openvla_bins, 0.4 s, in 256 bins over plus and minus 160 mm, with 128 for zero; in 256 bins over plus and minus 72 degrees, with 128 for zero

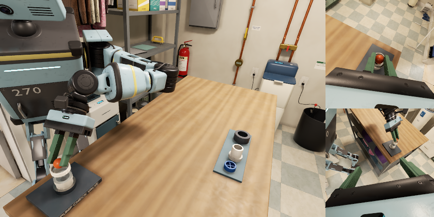R -571 -13 410, 69 46 56, 58 12 -81, 110. L -264 131 489, -19 95 -25, -97 -15 18, 24. Base. Camera 1328, 5 -87 -49

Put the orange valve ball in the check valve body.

128 128 128 128 128 128 255 128 131 129 128 128 128 0 128 128 128
